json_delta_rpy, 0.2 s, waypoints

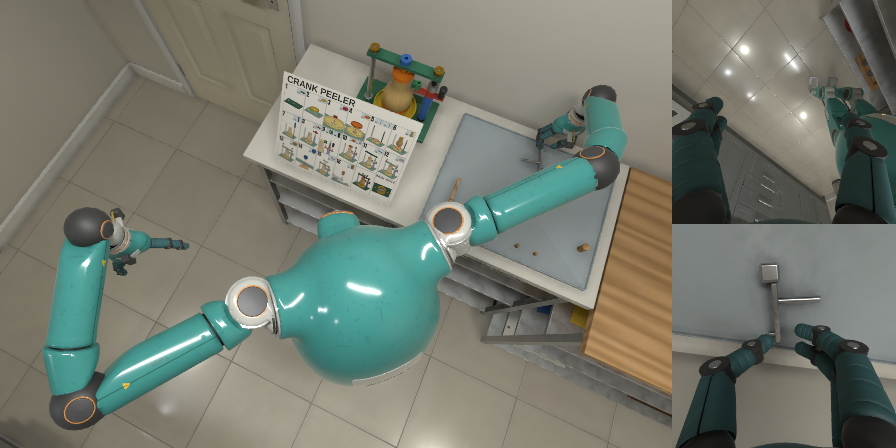R 222 -762 79, 1 1 -100, 54 84 1, 23, tips 0 -21 145, 12 20 147, -12 20 147. L 232 430 277, 0 0 -100, 0 -100 0, 126, tips 0 75 145, 12 -74 147, -12 -74 147. Base. Camera -98 92 1131, 28 -11 -95, -35 -94 0

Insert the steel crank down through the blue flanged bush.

{"right": {"position": {"x": -3.7, "y": -4.1, "z": -5.1}, "rotation": {"roll": 0.0, "pitch": 0.0, "yaw": -0.5}, "thumb": {"thumb_x": 0.0, "thumb_y": -0.3, "thumb_z": 0.1}, "index": {"index_x": 0.0, "index_y": -0.2, "index_z": 0.5}, "middle": {"middle_x": 0.0, "middle_y": 0.3, "middle_z": 0.1}}, "left": {"position": {"x": 0.0, "y": 0.2, "z": 0.6}, "rotation": {"roll": 0.0, "pitch": -0.3, "yaw": 0.0}}, "base": {"forward": 0.1, "left": 0.1, "turn_left": 0.0}}
